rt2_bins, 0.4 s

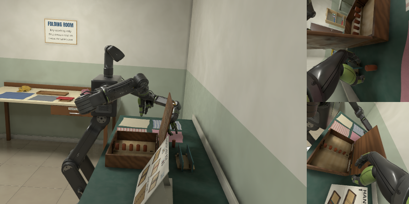R 271 -358 373, 1 0 -100, 30 95 0, 32, tips 15 23 124, 24 70 125, 7 70 125, -10 41 66, -21 39 60. L 508 79 107, 34 -36 -87, 72 69 -1, 44, tips 15 -17 124, 24 -76 126, 6 -77 125, -10 -40 66, -22 -39 59. Base. Camera 276 -1798 777, 3 97 -23, 100 -2 6

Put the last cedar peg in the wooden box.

0 128 128 128 128 128 128 169 128 128 128 128 128 128 128 128 128 128 128 128 128 128 128 128 127 127 128 128 128 137 128 128 128 128 128 128 128 128 128 128 128 128 128 128 128 128 128 128
